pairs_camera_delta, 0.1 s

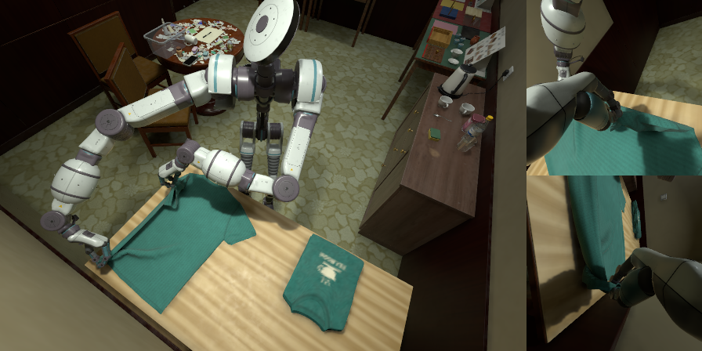R -717 382 1067, 2 97 25, 100 -4 9, 0, tips 21 55 151, 33 69 155, 5 63 153. L -447 30 1219, -5 57 82, 96 -20 19, 0, tips 20 -60 149, 34 -60 152, 6 -70 154. Base. Camera 2012, 5 -56 -83

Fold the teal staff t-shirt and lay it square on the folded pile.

R: position x=+7 y=+4 z=+0 thumb thumb_x=+5 thumb_y=+30 thumb_z=-15 index index_x=-5 index_y=-26 index_z=-12 middle middle_x=+1 middle_y=-8 middle_z=-4 | L: position x=+17 y=+15 z=+3 rotation rx=+0.3 ry=+1.6 rz=+1.9 thumb thumb_x=+7 thumb_y=-26 thumb_z=-14 index index_x=-5 index_y=+15 index_z=-8 middle middle_x=+1 middle_y=+14 middle_z=-6 | base forward=+0 left=+0 turn_left=+0.0
